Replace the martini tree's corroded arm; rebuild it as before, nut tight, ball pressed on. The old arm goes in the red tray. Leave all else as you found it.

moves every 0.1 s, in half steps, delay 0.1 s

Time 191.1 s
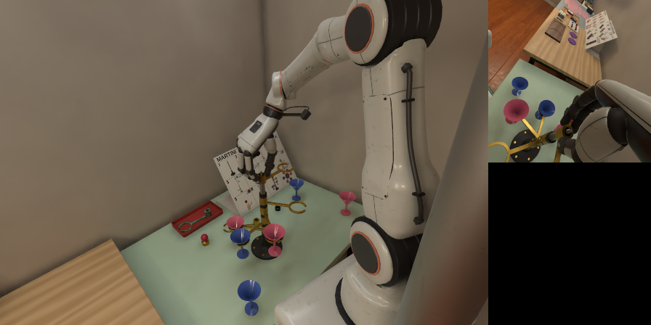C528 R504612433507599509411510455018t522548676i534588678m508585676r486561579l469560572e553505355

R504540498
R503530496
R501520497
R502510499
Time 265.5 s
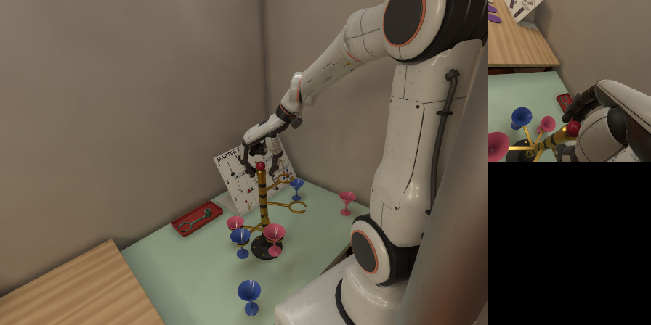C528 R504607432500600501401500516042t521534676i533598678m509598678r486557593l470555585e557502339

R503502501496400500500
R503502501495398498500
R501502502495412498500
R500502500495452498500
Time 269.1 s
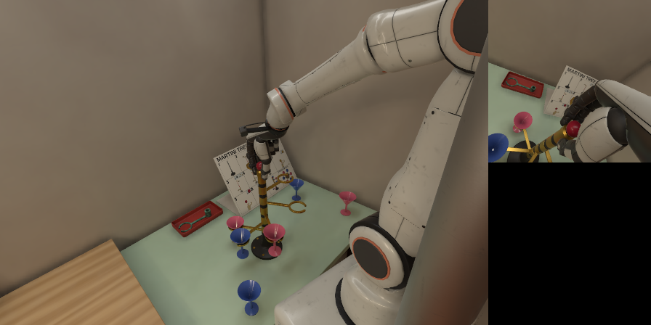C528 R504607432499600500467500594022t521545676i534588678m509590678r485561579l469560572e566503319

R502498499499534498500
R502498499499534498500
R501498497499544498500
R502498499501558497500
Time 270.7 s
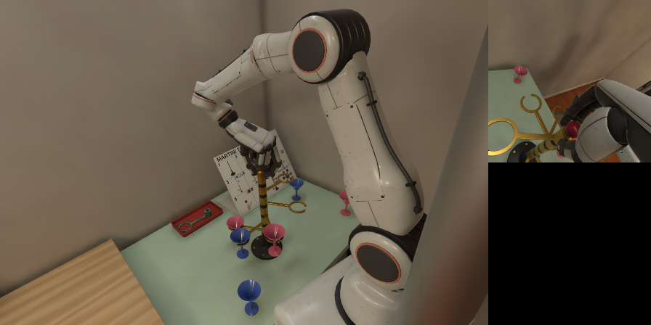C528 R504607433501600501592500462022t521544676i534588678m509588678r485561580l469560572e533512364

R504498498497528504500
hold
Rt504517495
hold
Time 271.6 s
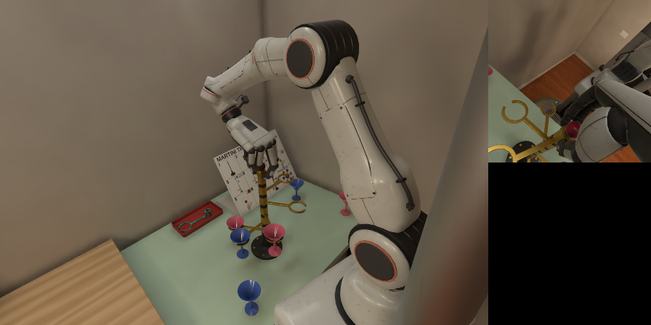C528 R504607433500600500576500436025t522543677i534589678m509589678r485561580l469560572e532514369

Rt500498500i500502500m500503500
Rt500496500i500505500m500505500r500500501l500500501
Rt500491499i500508500m500508500r500500504l500500504
Rt500494500r500499506l501497507
Rr501495507l502496508
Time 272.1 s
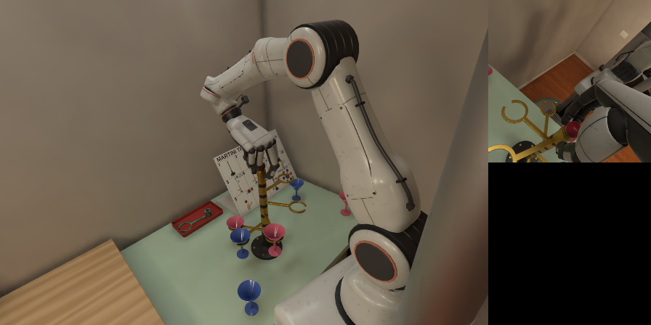C528 R504607433500600500576500436035t521538677i534594678m509595678r485561581l468560574e532515369

R502498499500496500500r500497508l501497506
R502500499500464500500r500500505l500500502
R501500497500426500500r500501504l500500503
R501496493500404500500r500500503
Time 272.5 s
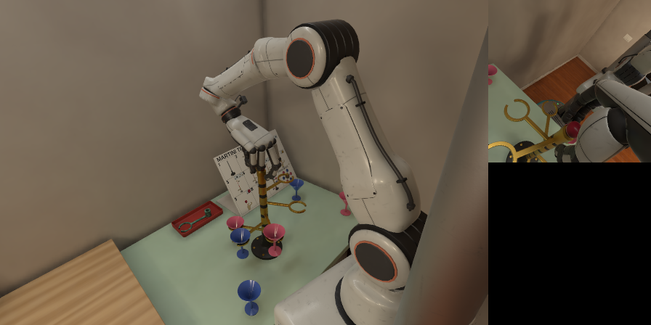C528 R504608433500600500583500444043t521534677i534598678m509598678r486558590l469556582e532514368

R502496495500398500500l501500502
R501496497502398499500l501500501
R501496497502396499500
R503496496500398500500
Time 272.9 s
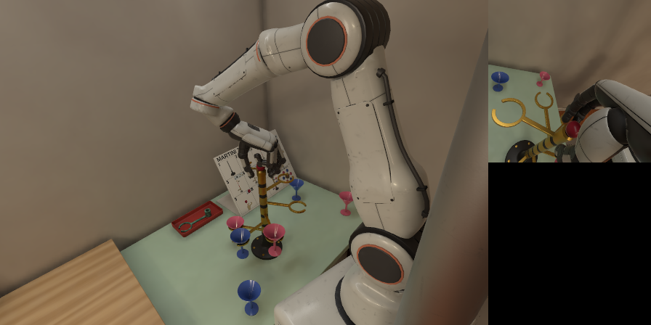C528 R504608433500600500599500516043t521534677i534598678m509598678r486558593l470556584e539507353

R503496496501398502500
R503496496501398502500
R503498496501402502500
R503498496504410503500
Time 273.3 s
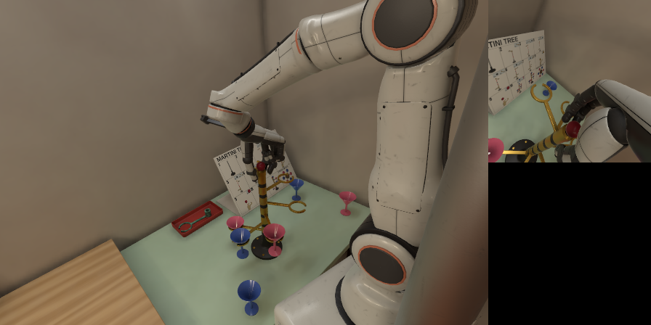C528 R504607432501600499560501580043t521534677i534598678m509598678r486558593l470556584e554502336

R504496498504424503500
R504496498502430504500
R504498498501442502500
R504496500502458504500
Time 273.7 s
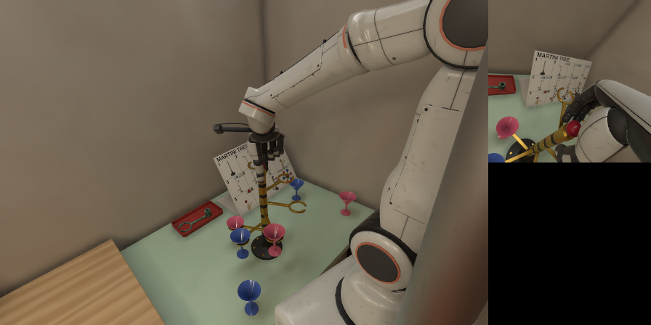C528 R504608432501600499503501600043t521534677i534598678m509598678r486558593l470556584e565502324

R503498501502466504500
R503498501501466502500
R502498499501468502500
R503498501501468502500
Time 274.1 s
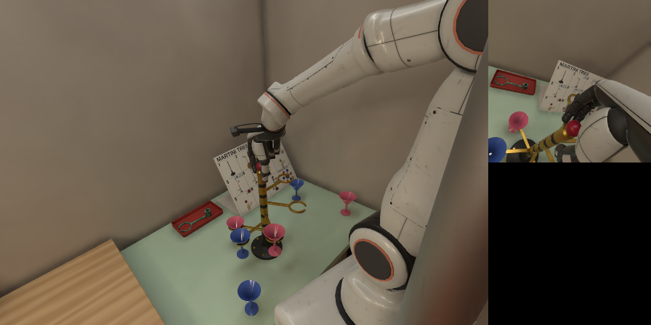C528 R505608432501600499473501596043t521534677i534598678m509598678r486558593l470556584e566503320

R503500501501468502500
R503498501499468503500
R503498501499468503500
R503498501498468501500
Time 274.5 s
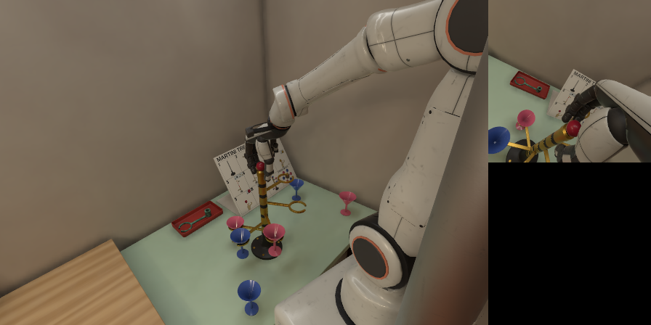C528 R505607432501600500450501586043t521534677i534598678m509598678r486558593l470556584e564503320

R503500501500466500500
R500500500499466503500
R500500500499462503500
R503500501498454501500
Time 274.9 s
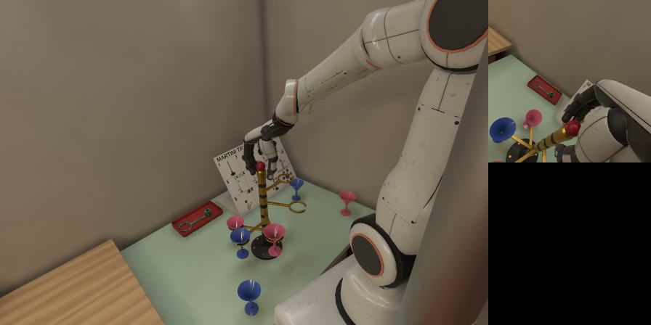C528 R504607432500600500429500570043t521534677i534598678m509598678r486558593l470556584e562502323

R503500501498450501500
R501500502498448501500
R501500502498438501500
R503500501498424501500
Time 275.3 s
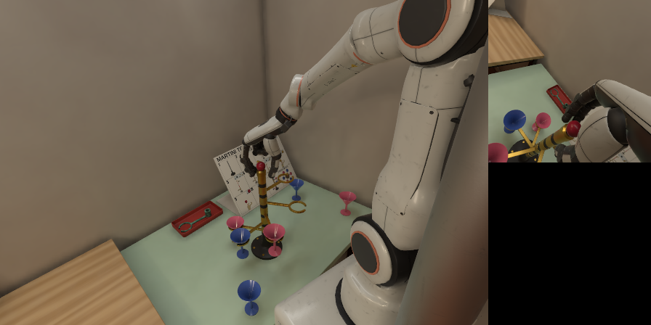C528 R504607432500600501408500540043t521534677i534598678m509598678r486558593l470556584e559502332

R503500501496412502500
R503502501496406500500
R501502502496400497500
R501502502496400497500
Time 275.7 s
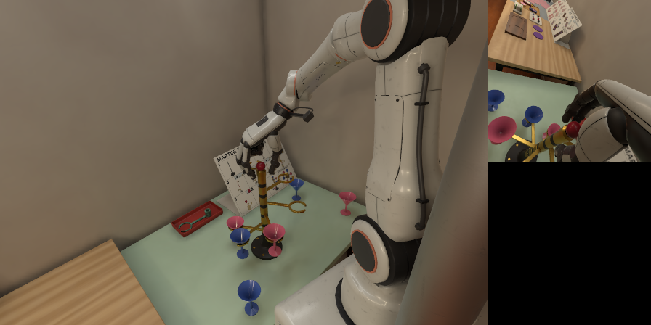C528 R504607432499600502403499477043t521534677i534598678m509598678r486558593l470556584e555504351

R500502500495420498500
R502502499494460496500
hold
hold
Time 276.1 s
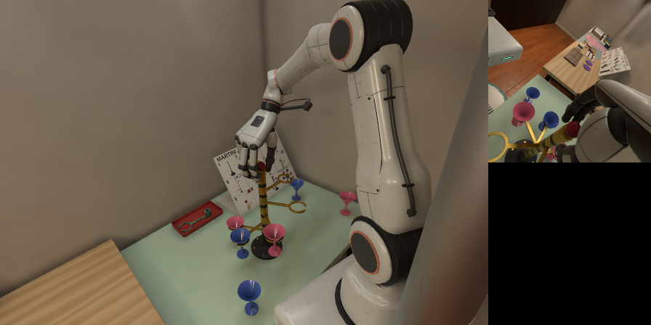C528 R504607433499600501430500429043t521534677i534598678m509598678r486558593l470556584e550509366

hold
R502498499500500500500t500506500i500494500m500495500
Rt500512500i500489500m500489500
Rt500513500i500487500m500488500
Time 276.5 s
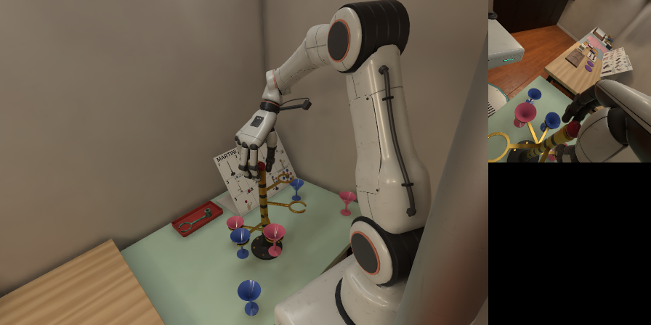C528 R504607433500600500430500429041t521535677i534597678m509598678r486558593l470556584e550509366

Rt500511500i500492500m500489500
Rt501506497i499497498m500498498r500500499l500500499
Rt502520493i498492496m499493495r500500496l500500497
Rt503532487i497486494m499487492l501501496
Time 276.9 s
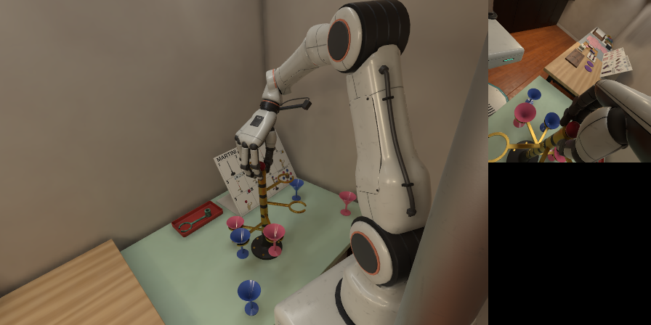C528 R504607433500600500430500429024t521544678i534588679m509589679r486558593l470556584e550509366

R501498497t503532487i497484494m499485493r500500496l501501496
R501498497500520500500t504533487i497482494m499483493r500500496l501501496
R500496496500560500500t504532488r500501496
R500496496500590500500m500484494r500501496l501501497
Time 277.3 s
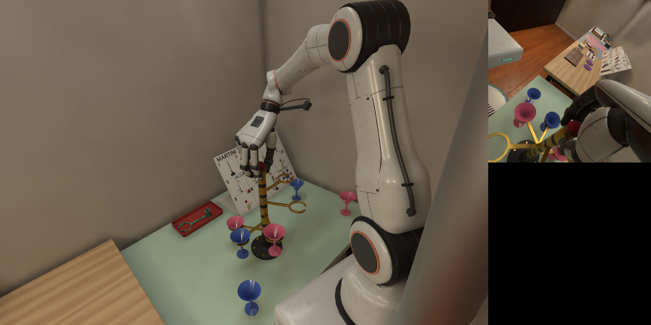C528 R505607433500600500426500433021t521546676i534588677m508589677r486558588l470557579e550509365

R503496496503600501500r500501496l500501497
R503496496503600501500
R503496496504592500500r500501496l500501497
R501496497504584500500
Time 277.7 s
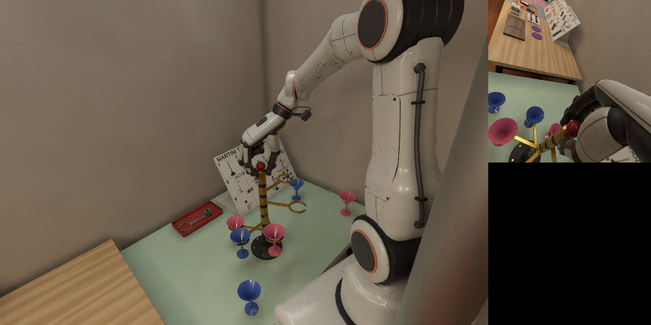C528 R504607432500600498400500498021t521546676i534587677m509589677r486558583l469558575e556503347

R501496497504572500500
R501496497504558500500i497484495r499502498l500501499
R501498497504552500500
R503498496504548498500
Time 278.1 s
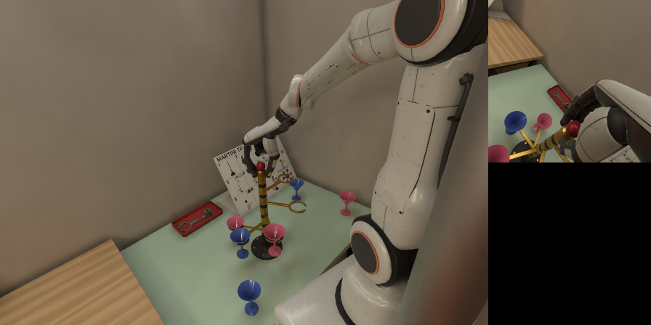C528 R504607432499600498414501550021t521546676i534587678m509589677r486559581l469559573e559502330

R504498498504542498500
R502498499504536498500
R502498499503534496500
R502498499501534497500
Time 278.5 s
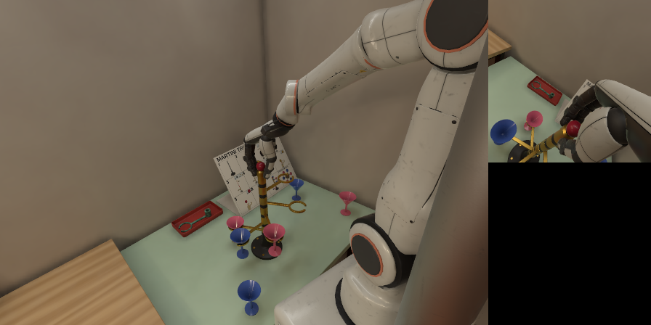C528 R504608432499600499435500576021t521546676i534588678m509589677r486561580l469560573e562502322

R502498499502532499500
R502498499502532499500
R502498499499532498500
R502498499499534498500
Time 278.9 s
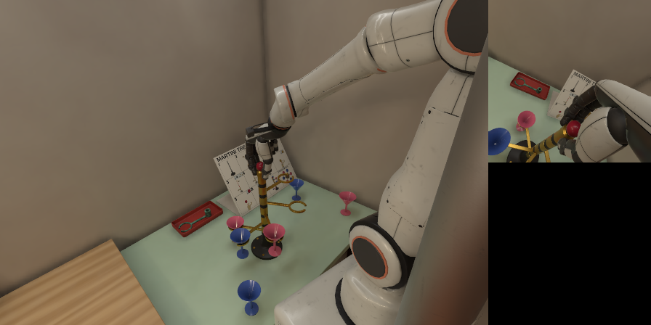C528 R504608432500600500456500590021t521546676i534588678m509589678r486561580l469560573e565503319

R502498499500534500500
R502498499500534500500
R502498499499534498500
R502498499499538498500
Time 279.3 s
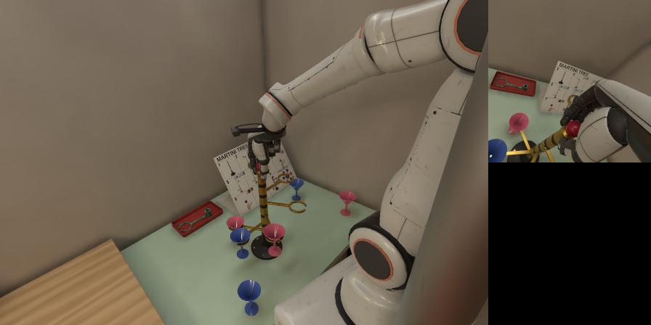C528 R504608432499600500480500598021t521546676i534588678m509589678r486561580l469560573e566503320

R502498499499550498500
R502498499499560498500
R502498499499570498500t505532488i496482494m499483493
R503498501499584498500
